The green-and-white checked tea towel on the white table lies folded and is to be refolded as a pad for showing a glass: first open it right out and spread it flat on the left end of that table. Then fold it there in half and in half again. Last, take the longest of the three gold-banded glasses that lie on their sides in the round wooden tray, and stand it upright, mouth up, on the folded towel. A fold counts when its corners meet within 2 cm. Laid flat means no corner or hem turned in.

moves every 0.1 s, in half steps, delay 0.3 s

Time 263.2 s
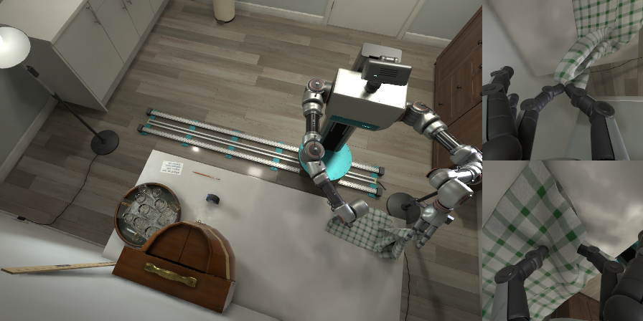C567 R624869323499600502458498591035t500471645i523602629m500524646r477603629e577803390 L671784293487591460566538565000t500512646i523422645m500496648r477422645e742772356

Rm500496500
Rt500505500m500496500
Rt500505500m500496500
Rm500496500
Rt500504500m500496500
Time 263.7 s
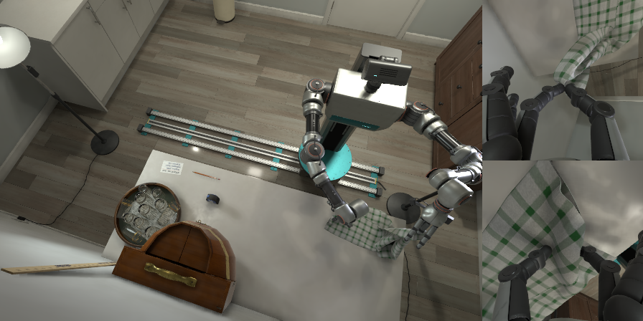C567 R624869323499600502458498591027t500475645i523602629m500520646r477603629e577803390 L671784293487591460566538564000t500512646i523422645m500496648r477422645e742772356

Rt500504500m500496500
Rt500504500m500496500
Rt500504500m500496500
Rt500504500m500495500
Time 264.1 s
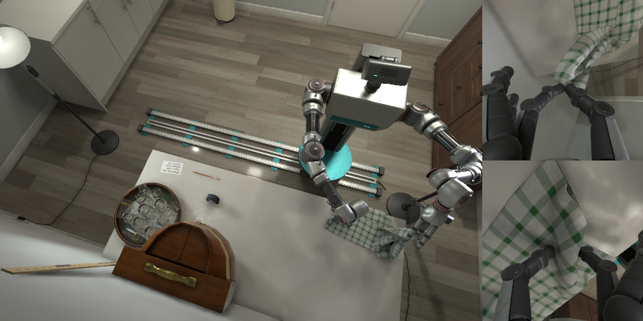C567 R624869323499600502458498591020t500479645i523602629m500517646r477603629e577803390 L671784293487591460566538564000t500512646i523422645m500496648r477422645e742772356

Rt500504500
Rt500504500m500495500
Rt500504500m500495500
R500502500t500505500m500495500
Rm500495500
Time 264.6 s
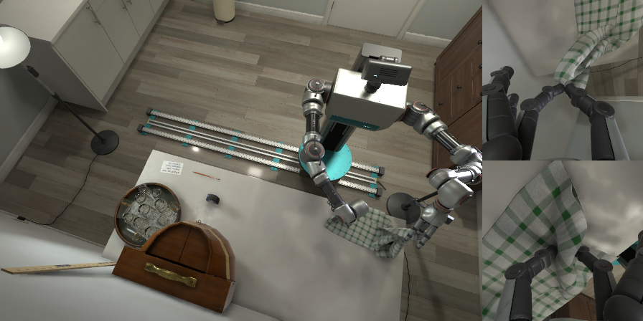C567 R624869323499600502458498591009t500484645i523602629m500511647r477603629e577803390 L671784293487591460566538564000t500512646i523422645m500496648r477422645e742772356

Rt500505500m500494500
Rt500505500
Rt500503499m500496498
Rt500514494i500499501m500479489r500498502
Rt500524487i500497503m500466478r500495504
